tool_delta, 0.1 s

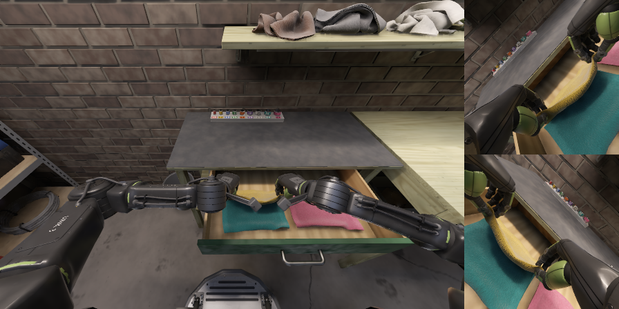R 180 509 292, -2 100 6, -26 -6 96, 1, tips 18 42 122, 21 59 126, 4 58 125, -13 52 122, -28 54 109. L -1 509 297, 1 100 8, -29 8 -95, 1, tips 17 -45 121, 21 -61 125, 4 -61 125, -13 -56 122, -28 -57 109. Base. Head 0 45. Camera 1280, 0 71 71, 100 0 0

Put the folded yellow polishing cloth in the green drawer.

R503489507503500500499t501523489i499484494m500491496r500500500l500500500 L503511508497500500499t501483491i499516494m500507497r500500500l500500500 E499500
